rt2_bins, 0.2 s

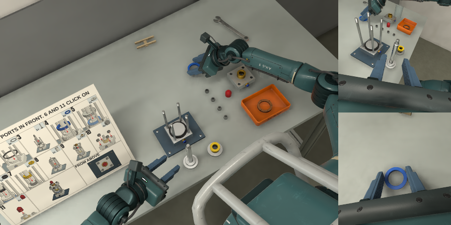R 693 -186 19, 56 46 -69, 64 -77 1, 48. L 361 78 144, 31 -82 -47, -94 -35 0, 35. Base. Camera 43 138 1019, 46 -14 -88, -47 -88 -11

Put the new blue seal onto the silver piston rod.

0 123 131 152 128 128 132 167 128 128 128 128 128 128 173 128 128 128
